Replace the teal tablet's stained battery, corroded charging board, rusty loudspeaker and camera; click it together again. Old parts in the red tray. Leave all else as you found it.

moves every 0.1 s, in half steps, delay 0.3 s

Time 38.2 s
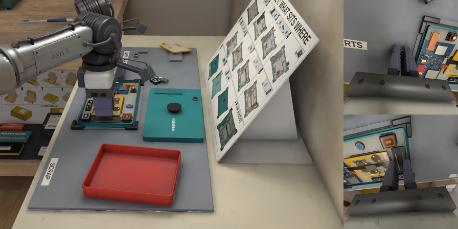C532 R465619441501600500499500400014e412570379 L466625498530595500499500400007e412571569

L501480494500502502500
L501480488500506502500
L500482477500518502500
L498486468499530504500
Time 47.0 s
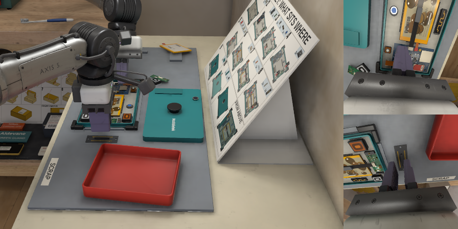C532 R465618428500600500511500401016e410570368 L471620477500590456400500500000e418576559

R502498542500430500500
R500500541500430500500
R500500541500430500500
R500500541500430500500
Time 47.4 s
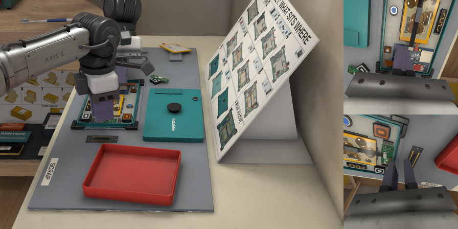C532 R465617435500600500553500415016e412569375 L471620477500590456400500500000e418576559

R500500541500430500500e505492536
R500502541500434500500
R502502542500440500500
R501508544500450500500
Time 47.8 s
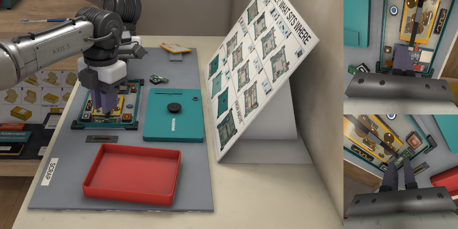C532 R465617444500600500588500453016e413568383 L471620477500590456400500500000e418576559

R500510543500462498500
R499512537500478498500
R499510529500492500500
R500508515500498500500
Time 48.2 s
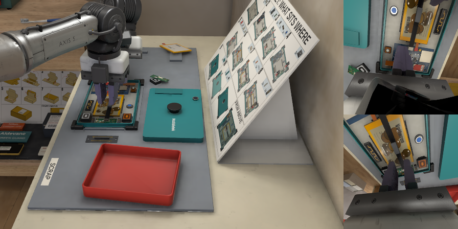C532 R466618453500600500600500492016e414569392 L471620477500590456400500500000e418576559

hold
hold
hold
hold
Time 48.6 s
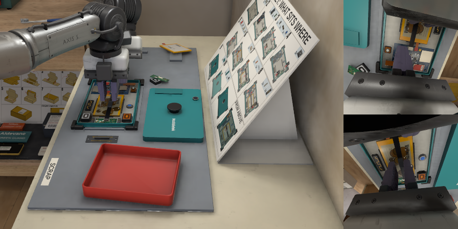C532 R465620458500600500600500499016e414570395 L471620477500590456400500500000e418576559

hold
R500506500 L500506500
R500514500 L500510500
R500518502 L500514502
R500516502 L500516502
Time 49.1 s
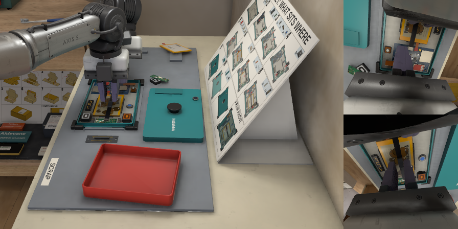C532 R465620458500600500600500499016e414570395 L471620477500590456400500500000e418576559

R500512502 L500514502
R500510500 L500512500
L500516500
L500518500
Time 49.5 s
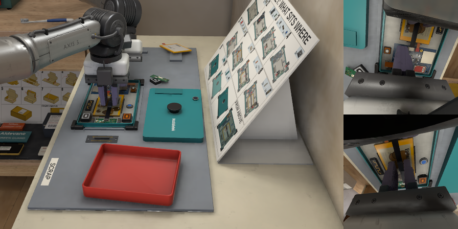C532 R465624459500600500600500499016e413572396 L471623477500590456400500500000e418577559

hold
hold
R500500500500500500484
hold
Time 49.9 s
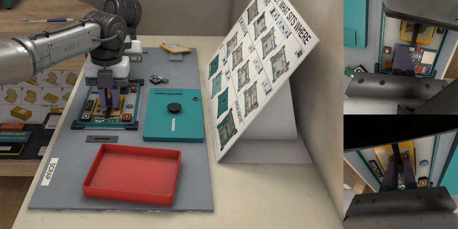C532 R466624459500600500600500499016e413573396 L471623477500590456400500500000e418577559

hold
hold
hold
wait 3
R498498500
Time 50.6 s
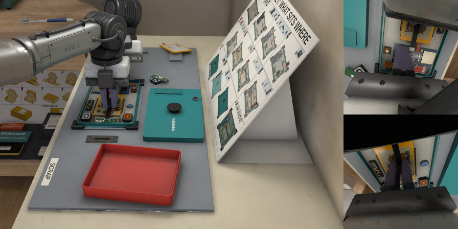C532 R466624459500600500600500499009e413573396 L471623477500590456400500500000e418577559

R498496500
R498492500
R498492500
R500492500
hold
R498498500
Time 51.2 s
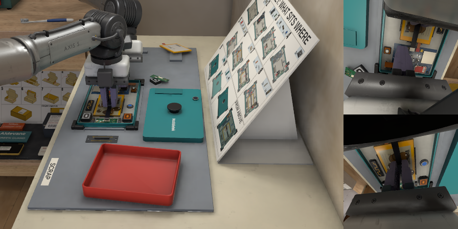C532 R466623459500600500600500499009e413572396 L471623477500590456400500500000e418577559

hold
R499500498
hold
hold
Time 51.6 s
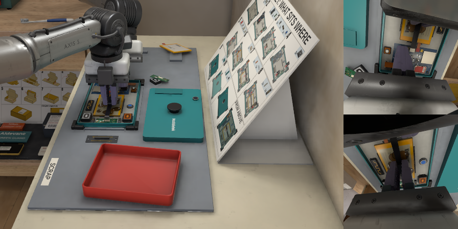C532 R466622459500600500600500499009e413572396 L471623477500590456400500500000e418577559

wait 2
R499498498
R499494498
R498488500
R496486499
R486486499
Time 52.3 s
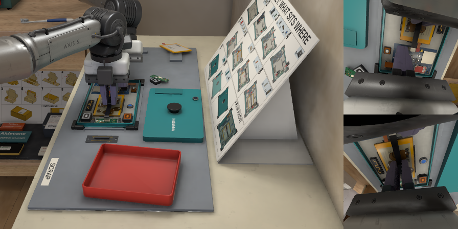C532 R466621458500600500600500499009e413572395 L471623477500590456400500500000e418577559

R473488500e500488482
R452492500e501488471
R434498500
R424510498500500502500
